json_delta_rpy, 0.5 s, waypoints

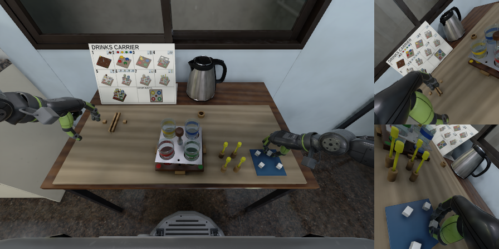R 388 -344 33, 0 0 -100, 76 65 0, 11, tips 15 33 124, 24 58 125, 7 60 125, -9 40 60, -21 39 54. L 381 315 215, 0 0 -100, -97 26 0, 64, tips 15 -7 125, 23 -86 126, 6 -87 126, -10 -40 66, -22 -39 59. Base. Head 0 52. Camera 96 0 586, 62 0 -78, 0 -100 0

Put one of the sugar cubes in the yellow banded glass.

{"right": {"position": {"x": -0.4, "y": 1.8, "z": 36.0}, "grip": 0.00, "thumb": {"thumb_x": 1.9, "thumb_y": 14.9, "thumb_z": -5.0}, "index": {"index_x": -1.8, "index_y": -8.5, "index_z": -2.9}, "middle": {"middle_x": -0.5, "middle_y": -7.0, "middle_z": -3.0}, "ring": {"ring_x": 0.0, "ring_y": 0.9, "ring_z": -2.8}, "little": {"little_x": -0.3, "little_y": 1.0, "little_z": -2.8}}, "left": {"position": {"x": 0.0, "y": 0.1, "z": -0.1}, "thumb": {"thumb_x": 0.1, "thumb_y": 0.0, "thumb_z": 0.0}, "index": {"index_x": 0.0, "index_y": 0.1, "index_z": 0.0}, "middle": {"middle_x": 0.0, "middle_y": 0.1, "middle_z": 0.0}, "ring": {"ring_x": 0.0, "ring_y": 0.0, "ring_z": -0.2}, "little": {"little_x": 0.3, "little_y": 0.1, "little_z": -0.6}}}
